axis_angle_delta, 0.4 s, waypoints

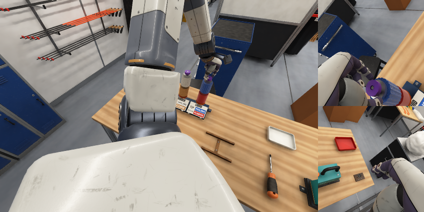R 612 -136 454, 0 0 -100, 100 0 0, 96, tips 15 -12 123, 21 106 124, 4 106 125, -13 107 122, -28 104 102. L 435 560 239, 0 0 -100, -90 -44 0, 22, tips 15 -21 124, 15 -73 126, 6 -43 74, -10 -40 66, -21 -39 59. Base. Head 79 49. Camera 67 74 648, 13 64 -76, 98 -20 0

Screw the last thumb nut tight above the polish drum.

right position: -0.2 0.2 0.1; rotation: -0.56 -0.83 0.05 0.1
left position: -0.1 0.3 -0.1; rotation: -0.14 -0.17 -0.98 0.3; gripper: 2.1; thumb: 0.0 -0.3 0.0; index: 0.0 0.4 -0.1; middle: 0.0 0.0 0.0; ring: 0.0 -0.1 -0.1; little: 0.0 0.0 0.0
base: 0.0 0.0 0.0
head: -0.2 0.0
